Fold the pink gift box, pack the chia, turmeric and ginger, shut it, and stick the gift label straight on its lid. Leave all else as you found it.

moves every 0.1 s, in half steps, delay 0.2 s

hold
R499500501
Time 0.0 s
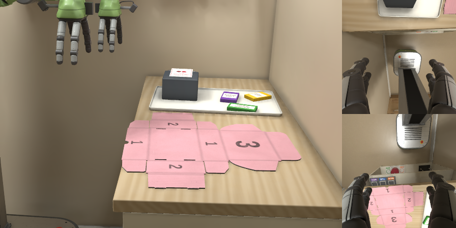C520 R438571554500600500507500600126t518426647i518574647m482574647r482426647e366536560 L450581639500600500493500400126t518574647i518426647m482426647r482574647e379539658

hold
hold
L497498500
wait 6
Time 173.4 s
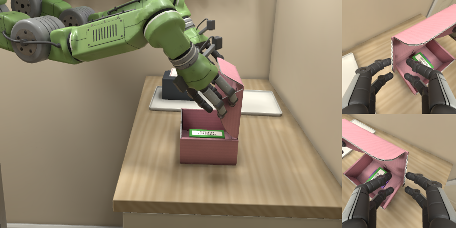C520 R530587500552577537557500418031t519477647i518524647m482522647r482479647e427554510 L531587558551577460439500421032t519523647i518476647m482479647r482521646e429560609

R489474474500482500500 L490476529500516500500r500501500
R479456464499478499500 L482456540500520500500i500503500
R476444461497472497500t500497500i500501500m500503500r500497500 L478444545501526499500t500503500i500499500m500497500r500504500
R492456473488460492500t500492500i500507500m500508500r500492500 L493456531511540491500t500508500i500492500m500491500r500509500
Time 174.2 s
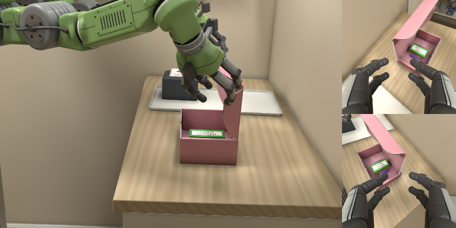C520 R528576490540578549586487450049t518467647i518532647m482532647r482468647e437544499 L530576568538578450412513454051t518534647i518467647m482467647r482533647e434555614

R523486502471440476500 L524486503527560473500
R523486502471440476500m500501500r500499500 L523486502526560475500
R523490502471440476500 L523492502526560475500
R526508502471440476500 L524508500527562473500
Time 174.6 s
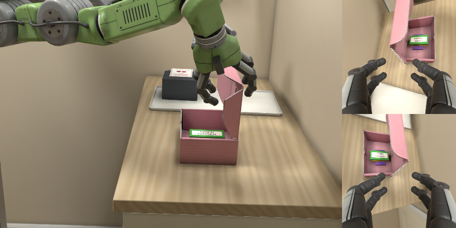C520 R534574490533581548594465495057t518463647i518536647m482536647r482464647e446541496 L536575568531581451406535500058t518537647i518463647m482463647r482537647e444550613

R526526502471438476500 L524526500527562473500
R526542502471440476500 L526542502527560473500
R523544502474444476500 L523544502526556475500
R511528502482464484500 L511528502518536484500
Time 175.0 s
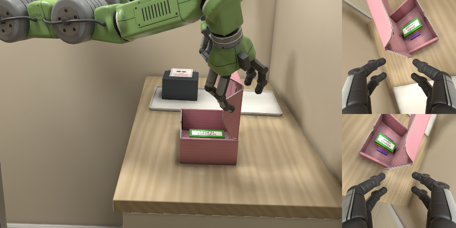C520 R540578490526586544578454543057t518463647i518536647m482537647r482463647e454540496 L541578568525586455425546546058t518537647i518463647m482463647r482537647e452547611

R501508501 L503508503
hold
hold
R499468501 L500498500e504488498
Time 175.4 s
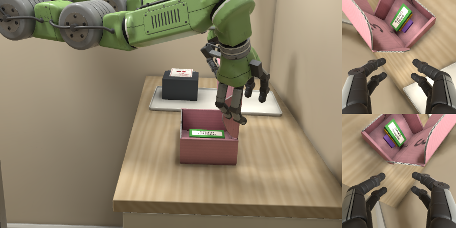C520 R543583490525588541562453563057t518463647i518536647m482537647r482463647e457542496 L544584568523588459441547566058t518537647i518463647m482463647r482537647e456547610

R501450499 L503498497
R501482499 L501498499
R496534504 L497502497
R490536523501498499500 L489498479497502497500
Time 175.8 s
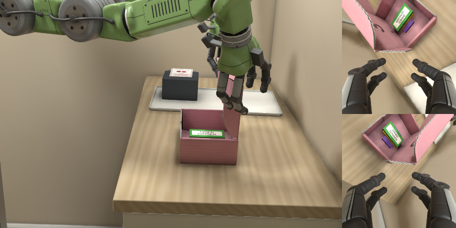C520 R543577489526588540562453563057t518463647i518536647m482537647r482463647e457538496 L545583567524588459441547566058t518537647i518463647m482463647r482537647e456545609

R482516543504496496500 L480498460496504496500
R478502553505494494500 L473502453494506495500
R478500553507494493500 L474502454491506492500
R476502549510490490500 L474504457488510489500
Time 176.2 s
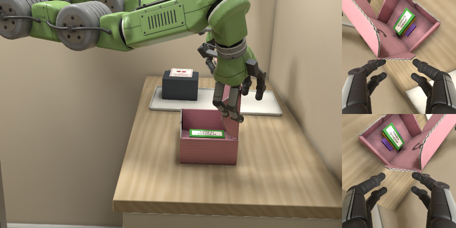C520 R541584495526587543560451563057t518463647i518536647m482537647r482463647e455543498 L543584562524587457443549566058t518537647i518463647m482463647r482537647e454547608

R475508542512488487500 L473506461487512488500
R470514529513484480500 L468512473487516482500
R464518518513480474500 L464518486486518476500
R461520510513480471500t500502500 L462522497486520471500
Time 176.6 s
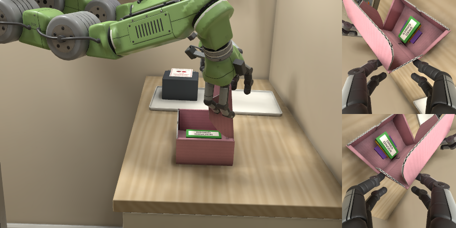C520 R536584504530581550551442563059t518462647i518537647m482537647r482463647e449550502 L537585553527581448452558566060t518538647i518463647m482463647r482537647e449552606

R462520506510478471500 L460522502486522471500t501498500
R468522505508472477500 L466522501491526475500
R475524507504468481500i500500499 L473524500495532482500
R480526506501466484500 L480526498498536485500t500498500
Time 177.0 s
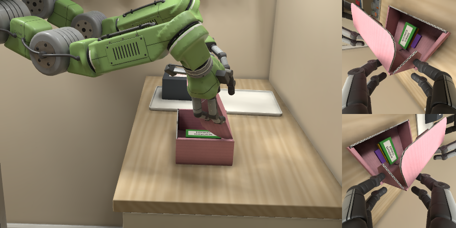C520 R529588506536570561528429565059t518463647i518537647m482537647r482463647e439559502 L530589551534570437475571566059t519538647i518462647m482463647r482537647e438563610

R483524506499466486500 L483524498499534486500
R487512505500478492500 L490514499500520492500i500501500
Rt500502499 L494504500500508497500i500502500
R496498502i500498500
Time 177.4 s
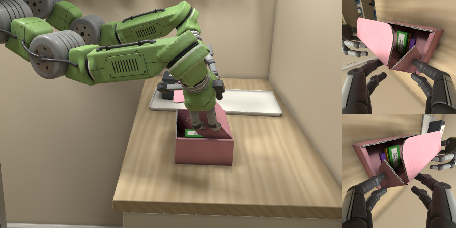C520 R525593507528566570504427568059t518463647i518538646m482537647r482463647e440560500 L526593550525566429498573568059t519537647i518462647m482463647r482537647e436566612

hold
Lt499499500i500503499
hold
R499498501t500502500i500497501 L497500503
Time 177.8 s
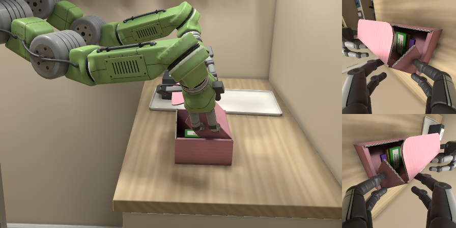C520 R525593507528566570503427568059t518463646i518538646m482537647r482463647e440560500 L526593550524566429500573568059t519537647i518462647m482463647r482537647e436566613

R498498493 L499498516
R498498482 L501494528i500501500m500502500r500498500
R497498483i500497500 L505474527504510496500t500496500i500505500m500506499r500494499
Rt500499501 L505450515510522493500t501488498i500516498m500518497r500482497
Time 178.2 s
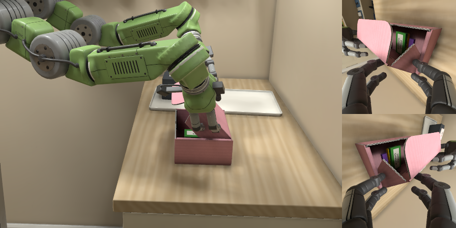C520 R525593506528566570504427568058t518464646i518538647m482537647r482463647e440560500 L526593552524566429499573568057t518536647i518463646m482463647r482537647e436567613

L500426494517538491500t501480495i500528493m500528492r500472492
Rt500499500 L489418476524552489500t501500500i500500501m500499500r500501500
Ri500497499 L484434464528560485500t500509502i500488503m500487503r500513503
L482466461529562483500
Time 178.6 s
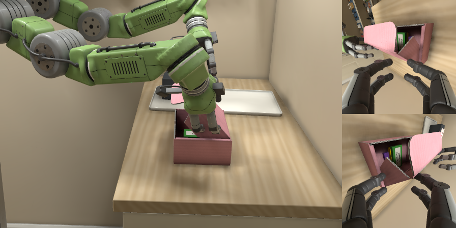C520 R525593504528566570504427568058t518463647i518537647m482537647r482463647e440559499 L526583553514571431517567572023t519521644i518483643m482484642r482516642e442561613

L479488461531562485500i500493501
L479492461529562486500
L479496461528560485500
L479496461528560485500
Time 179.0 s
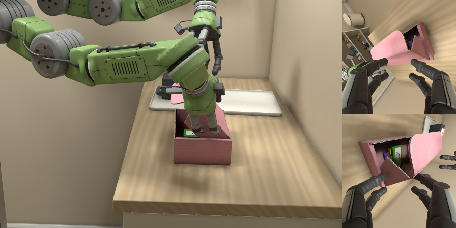C520 R525593504528566570504427568057t518463646i518537646m482537647r482463647e440559499 L522577545495584446556548568050t519533646i518468647m482468647r482532646e454547604

L479496461529562483500
R500496500t500502500i500499500m500498500r500502500 L477496460529562483500
R517482491500500500500i500496500m500496500r500504500 L476502461529560483500
R537462480501502501500t500509499i500487498m500487498r500513498 L476510461529560483500
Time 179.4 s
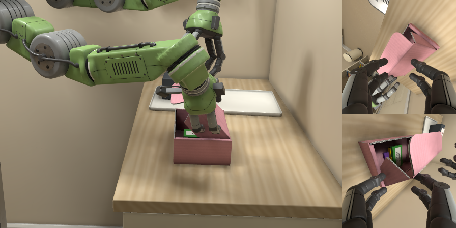C520 R525593504528566570504427568057t518463646i518536646m482537647r482463647e440559499 L518577538485594469586528543050t519533646i518467647m482467647r482533646e459536592

R557446482502506504500t500517496i500475494m500476494r500524494 L479518464526556486500
R569442493502512510500t500500501i500501500m500501500r500499500 L482526467524550489500
R557460506507526522500t500494502i500509502 L492536479514534499500
R534484513510540534500 L500542494505514507500
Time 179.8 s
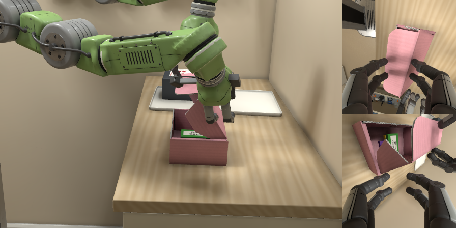C520 R534586500528566570507426567028t518476644i518520643m482520644r482480644e447553495 L514580530487599494599514508050t519534646i518467647m482467647r482533646e459529579

R515504516513548542500t500497500 L500530506500502506500
R509512517514552546500 L499514507
R505516515516554548500m500501500 Lt499499500
R506516514514554546500 Lr500499500
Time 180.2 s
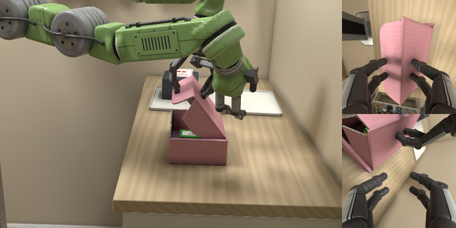C520 R542584503530568567544428553049t518467647i518532646m482532646r482468646e453546495 L515586528484599501599516498052t519534646i518466647m482466647r482533646e462521574

R508516515514554546500
R509516514516554548500 Li500502499
R509516514516554548500 Lt500499500
R509516514515554549500e513490509 Lm500501500
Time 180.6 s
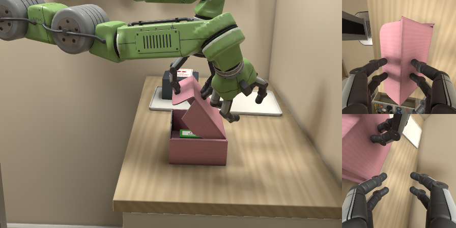C520 R544587505531571563581446521050t518467647i518533646m482533646r482468646e453545498 L515587528484599500599516498051t518533646i518466647m482466647r482533646e462520573

R508514515513554548500
R506516514514554546500 Lt501499500
R508516515516554548500 Lm500502499
R509516514516554548500e524486503 Lm500502500r500499501
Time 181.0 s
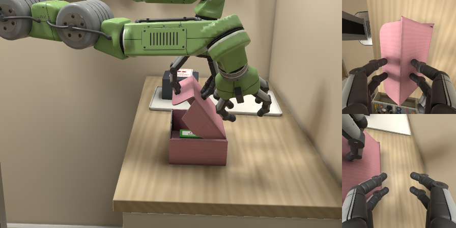C520 R546591507529575559596477482050t518467647i518533646m482533646r482468646e455543500 L515587528484599500599516498050t518533646i518467646m482466647r482533646e462520573

R509514514513554548500e526494502 Li500502501m500502500e500504503
R508516512513554548500
R509514514514554546500
R508516512516554548500
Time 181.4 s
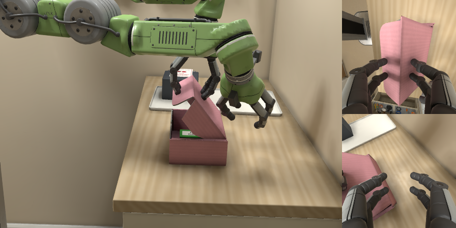C520 R548595510525579557583513445050t518467647i518533646m482533646r482468646e459540501 L515587528484599500599516498050t519533647i518467647m482467647r482533647e462521573

R509516514516554548500 Lt500500501
R509516514513552548500
R508516515513554548500 Li500501499r500500499
R506512514513552545500
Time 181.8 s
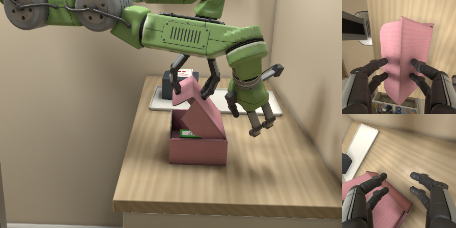C520 R550599512519580557546544423050t518467647i518533646m482533646r482468646e465534501 L515587528484599500599516498050t519533647i518467647m482467647r482533647e462521573

R502508510510534531500 Lt500500499
R499502504503514511500
hold
hold
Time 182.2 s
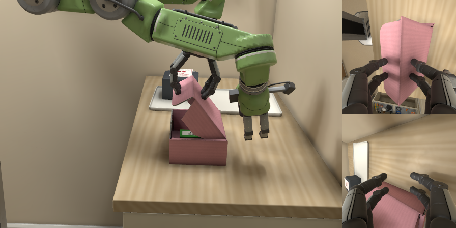C520 R552602514514579559509558419050t518467647i518533646m482533646r482468646e472527500 L515587528484599500599516498050t519533647i518467646m482467647r482533646e462521573

hold
Lt499500500
L492498506
R493498505 L490498507m500500499
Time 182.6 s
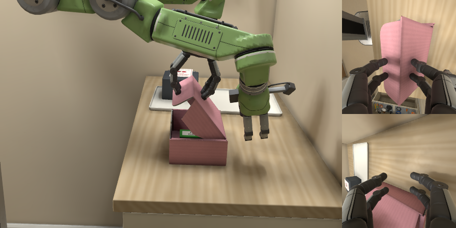C520 R552602514515580559508558419050t518467647i518533646m482533646r482468646e472527500 L515587528484599500599516498050t519533646i518467646m482467647r482533646e462521573

hold
Li500500501r500500501
Lm500500501
Lt501499500
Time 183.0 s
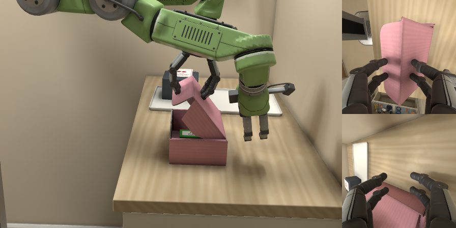C520 R552603514515580559508558419050t518467647i518533646m482533646r482468646e472528500 L514587528484599500599516498050t518534647i518467646m482467646r482534646e461523574

R489506509e496522502 L492500503r500499500
R480528522 L486498501500500494500
R472550534e471574520 L483498501500500489500
R469554537e465590523 L486498503
R469546531e467580518 L492504503500500492500e499512501
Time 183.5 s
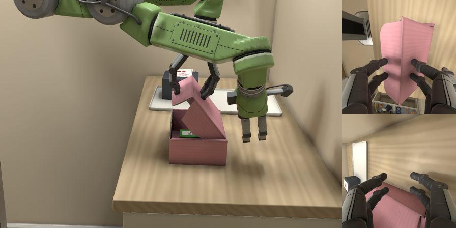C520 R551605516515580558509558419050t518467647i518533646m482533646r482468646e470531501 L514587528486599500599514498050t519533647i518467647m482467647r482534647e460525574

R471526517e474548511 L494518503501500479500e468556508
R475510507e482524505 L492532503500500467500i500500499e450594513
R483502503e492508500 L490542505499500466500
Re504500498 L497538503499500469500m500500499e473552508
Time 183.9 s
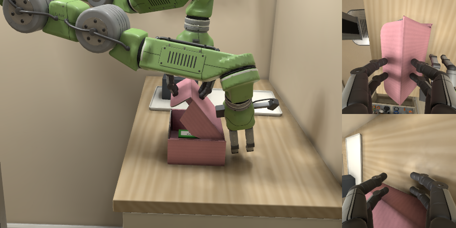C520 R545614521515580558509558419050t518467647i518533646m482533646r482468646e463547505 L513588528495600500600505498050t519533647i518467647m482467647r482533647e455534575

Re506496500 L499540504500500470500e458566513
L496538504499500469500
L485542505499500469500m500501500
R499496501 L477530504499500477500r500499499
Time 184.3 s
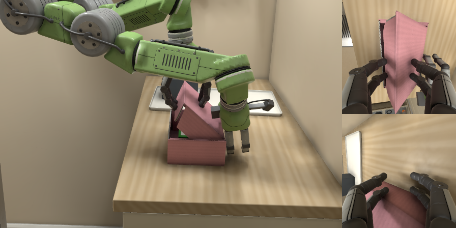C520 R544615522516580558509558419050t518467647i518533646m482533646r482468646e461548506 L513595528518598500598482498051t519533647i518466646m482466646r482533647e445550578

L472518504500500500500
L469506504502500521500t499498500i500503500m500503500
L470502503501500534500r500496500
L479506502500500538500t499496500
